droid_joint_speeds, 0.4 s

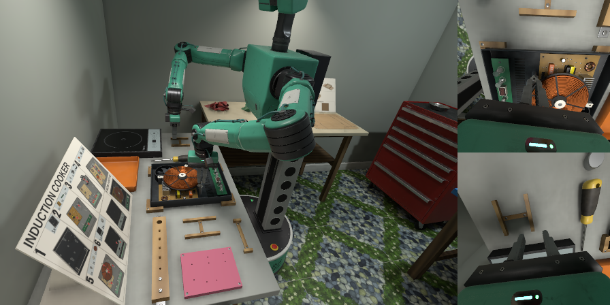R joints 89 32 -114 111 80 -68 -99, 494 -114 76, 0 0 -100, 0 100 0, 38. L joints 92 62 -120 128 72 -67 152, 411 286 79, 0 0 -100, 99 -14 0, 8. Torso joints 682. Base. Camera 561 1035 661, -27 -82 -50, -96 24 12

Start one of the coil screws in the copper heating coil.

[0.00, 0.00, 0.00, 0.00, 0.00, 0.00, 0.00, 0.65, 0.00, 0.01, 0.00, 0.00, 0.00, 0.00, -0.01, 1.00, 0.000, 0.000, 0.000, 0.000]
